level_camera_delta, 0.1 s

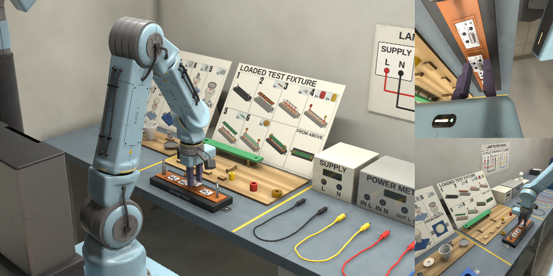R -49 684 1398, 0 100 0, -70 0 -72, 22. Camera 736, 0 37 93, 100 1 0

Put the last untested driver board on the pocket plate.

R500503500500500500490
